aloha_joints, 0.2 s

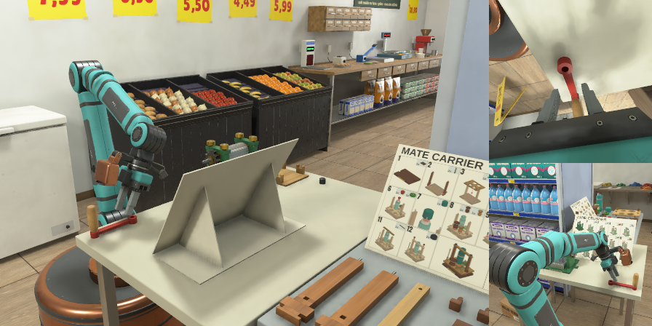R joints 24 -22 131 -30 69 90, 354 -246 875, -11 -46 -88, 97 -25 0, 42. Base. Camera 1225 -1089 1401, -45 83 -31, 88 48 0
[0.427, -0.391, 2.291, -0.519, 1.196, 1.577, 0.38, 0.000, 0.000, 0.000]

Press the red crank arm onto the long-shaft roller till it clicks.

[0.427, -0.377, 2.339, -0.532, 1.142, 1.610, 0.38, 0.000, 0.000, 0.000]
